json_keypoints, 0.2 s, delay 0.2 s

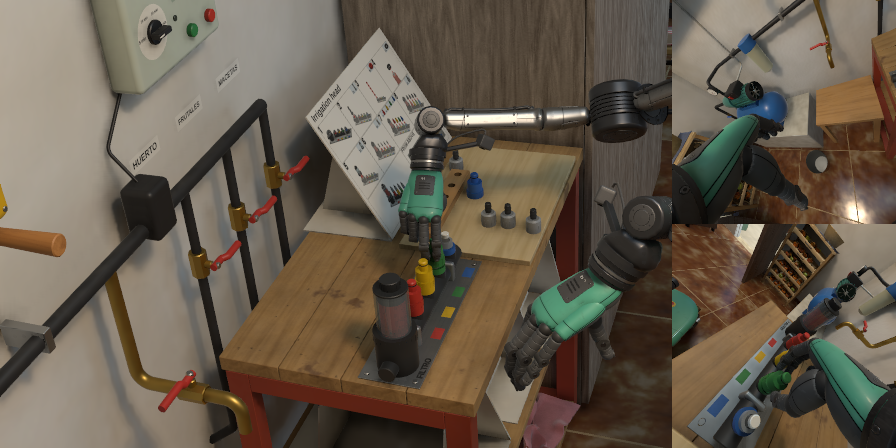R 560 -284 857, 3 0 -100, 20 98 1, 32, tips 15 23 124, 24 70 126, 6 70 126, -10 40 66, -21 39 59. L 428 305 1075, 0 0 -100, -99 -17 0, 96, tips 15 12 123, 21 -106 124, 4 -106 125, -13 -107 122, -28 -104 102. Base. Camera 594 1346 1970, 7 -84 -54, -99 -1 -11
{"right": {"points": [557.2, -284.5, 976.9, 555.2, -309.7, 856.8, 565.7, -258.9, 857.1], "thumb": [14.9, 23.2, 124.3], "index": [24.2, 70.1, 125.8], "middle": [6.0, 70.1, 125.6], "ring": [-9.8, 40.2, 65.8], "little": [-21.5, 39.0, 59.4]}, "left": {"points": [428.7, 304.3, 1194.7, 370.9, 295.2, 1074.9, 485.3, 314.5, 1074.5], "thumb": [15.1, 12.0, 123.1], "index": [21.1, -105.7, 124.2], "middle": [4.0, -106.2, 125.3], "ring": [-12.5, -106.9, 121.5], "little": [-28.1, -104.4, 102.2]}, "base": [0.0, 0.0, 0.000]}

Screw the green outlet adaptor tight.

{"right": {"points": [556.5, -284.9, 977.5, 556.0, -310.6, 857.4, 563.4, -258.6, 857.7], "thumb": [14.1, 23.2, 124.4], "index": [24.2, 70.0, 125.9], "middle": [6.0, 69.3, 125.2], "ring": [-9.9, 40.1, 65.8], "little": [-21.2, 39.0, 59.5]}, "left": {"points": [428.2, 304.5, 1195.0, 370.4, 295.3, 1075.2, 484.8, 314.5, 1074.7]}}
